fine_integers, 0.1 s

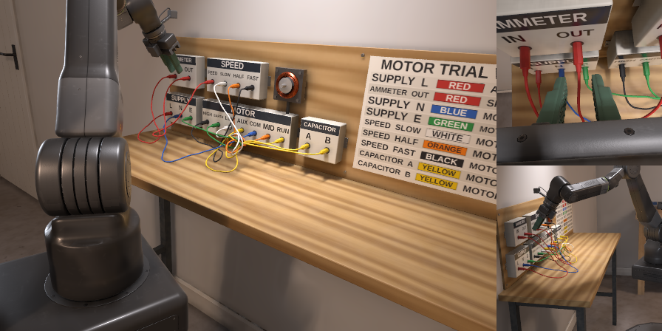R 461 583 1080, 55 18 -82, 31 -95 0, 26. Base. Camera -32 -545 1187, 55 76 -34, 82 -57 5
46110,58347,107963,-28697,-4590,-9093,2650,0,0,0

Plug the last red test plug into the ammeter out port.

41366,56878,108085,-28728,-4569,-9073,2650,9,3,-5
